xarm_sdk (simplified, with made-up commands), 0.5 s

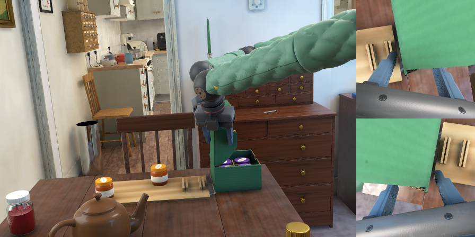R 749 74 171, -16 42 -89, 91 42 3, 60. L 743 208 172, -12 -43 -89, -94 33 -3, 60. Base. Camera 803 1382 519, 5 -97 -23, -100 -4 -7
right.set_servo_cartesian([748.6, 74.0, 171.0, 178.0, -26.7, 115.7])
right.set_gripper_position(464)
left.set_servo_cartesian([742.8, 208.3, 171.5, -178.2, -26.7, -110.1])
left.set_gripper_position(464)
base.move(0.0, 0.0, 0.0)

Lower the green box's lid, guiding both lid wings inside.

right.set_servo_cartesian([738.4, 73.8, 182.0, 174.0, -25.0, 117.6])
right.set_gripper_position(463)
left.set_servo_cartesian([732.4, 207.6, 182.2, -174.0, -25.1, -111.9])
base.move(-0.1, 0.0, 0.0)
